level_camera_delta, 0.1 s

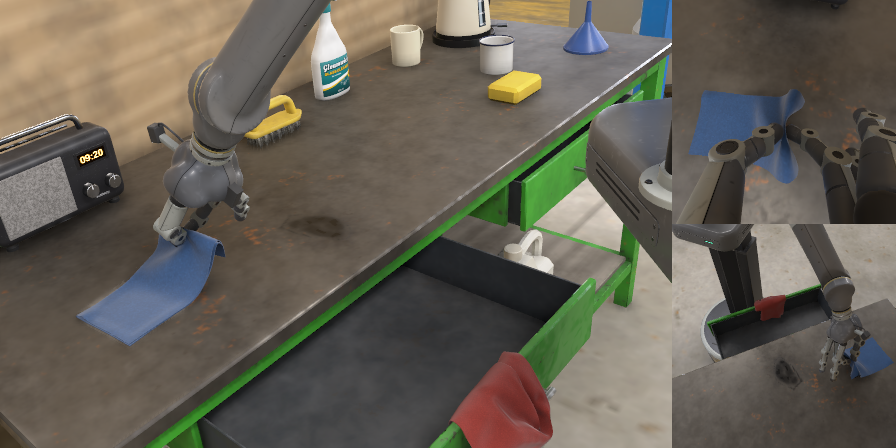R -287 529 927, -44 85 29, 55 0 83, 1, tips 0 -13 177, 30 99 175, 0 11 178, -30 101 174. Camera 1491, -5 50 86, 100 10 0

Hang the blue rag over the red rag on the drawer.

R514455494504492505499t500513494i500498500m500482492r500495502
